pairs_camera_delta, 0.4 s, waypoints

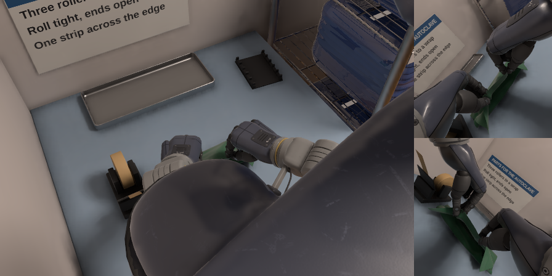R 53 37 896, -32 32 89, -68 -73 1, 0, tips 10 42 125, 17 51 125, 6 46 63, -10 43 56, -22 42 51. L -29 65 875, 4 45 89, -4 89 -44, 0, tips 18 -43 125, 25 -54 127, 5 -45 124, -10 -43 56, -22 -42 51. Base. Camera 1643, -3 -62 -78

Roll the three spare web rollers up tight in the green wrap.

R: position x=-1 y=+0 z=+0 rotation rx=-0.2 ry=+0.1 rz=-0.1 thumb thumb_x=+6 thumb_y=+16 thumb_z=-5 index index_x=+2 index_y=-13 index_z=-5 middle middle_x=+0 middle_y=+0 middle_z=+0 ring ring_x=+0 ring_y=+0 ring_z=+0 little little_x=+1 little_y=-1 little_z=+0 | L: position x=-1 y=+1 z=+1 rotation rx=+0.6 ry=+0.0 rz=+0.0 thumb thumb_x=-2 thumb_y=-11 thumb_z=-4 index index_x=-4 index_y=+11 index_z=-4 middle middle_x=+0 middle_y=+3 middle_z=-2 ring ring_x=+0 ring_y=+0 ring_z=+0 little little_x=+0 little_y=+0 little_z=+0 | base forward=-1 left=+0 turn_left=+0.0
